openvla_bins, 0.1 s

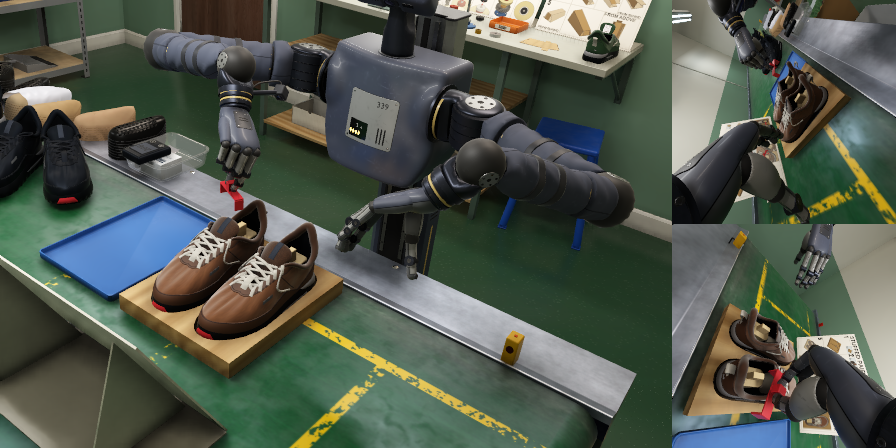R -196 -80 1309, -35 87 35, 47 49 -73, 3, tips 15 34 124, 16 58 126, 6 45 63, -10 42 56, -22 42 51. L 70 55 1101, -32 93 17, 83 36 -42, 96, tips 15 12 123, 21 -106 124, 4 -106 125, -13 -107 122, -28 -104 102. Base. Camera 1608, 9 -85 -51

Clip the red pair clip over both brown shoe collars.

137 133 123 130 116 121 1 128 128 128 128 128 128 128 128 128 128 128 128 128 128 128 128 128 128 128 128 128 255 128 128 128 128 128 128 128 128 128 128 128 128 128 128 128 128 128 128
